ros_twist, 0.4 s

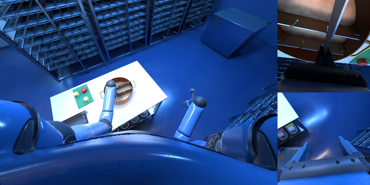R 425 -404 173, 37 -20 -91, 18 -94 29, 94. L 576 284 100, 38 19 -90, -46 89 0, 7. Base. Camera 97 4 903, 49 2 -87, 5 -100 0

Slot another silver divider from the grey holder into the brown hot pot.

right_twist: {linear: {x: 0.000, y: 0.000, z: 0.000}, angular: {x: 0.00, y: 0.00, z: 0.00}}
right_gripper: {position: 0.094}
left_twist: {linear: {x: -0.001, y: 0.001, z: -0.077}, angular: {x: 0.00, y: 0.00, z: 0.00}}
left_gripper: {position: 0.000}
cmd_vel: {linear: {x: 0.000, y: 0.000}, angular: {z: 0.000}}
